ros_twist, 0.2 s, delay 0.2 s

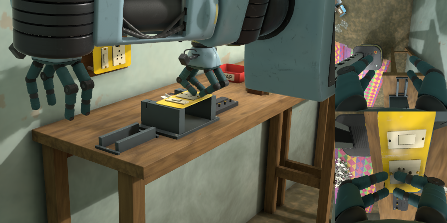R 389 -141 70, 0 0 -100, 100 0 0, 9, tips 19 -12 109, 19 12 110, -19 11 109, -19 -12 109. L 380 329 164, 0 0 -100, 100 0 0, 75, tips 19 46 131, 19 -45 131, -19 -45 131, -19 45 131. Base. Camera -311 898 434, 59 -75 -31, -79 -62 0

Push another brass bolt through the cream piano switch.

right_twist: {linear: {x: 0.001, y: -0.002, z: 0.017}, angular: {x: 0.00, y: 0.00, z: 0.00}}
right_gripper: {position: 0.014}
right_thumb: {thumb_x: 0.000, thumb_y: 0.000, thumb_z: 0.000}
right_index: {index_x: 0.000, index_y: 0.000, index_z: 0.000}
right_middle: {middle_x: 0.000, middle_y: 0.000, middle_z: 0.000}
right_ring: {ring_x: 0.000, ring_y: 0.000, ring_z: 0.000}
left_twist: {linear: {x: 0.000, y: 0.000, z: 0.000}, angular: {x: 0.00, y: 0.00, z: 0.00}}
left_gripper: {position: 0.075}
left_thumb: {thumb_x: 0.000, thumb_y: 0.000, thumb_z: 0.000}
left_index: {index_x: 0.000, index_y: 0.000, index_z: 0.000}
left_middle: {middle_x: 0.000, middle_y: 0.000, middle_z: 0.000}
left_ring: {ring_x: 0.000, ring_y: 0.000, ring_z: 0.000}
cmd_vel: {linear: {x: 0.000, y: 0.000}, angular: {z: 0.00}}
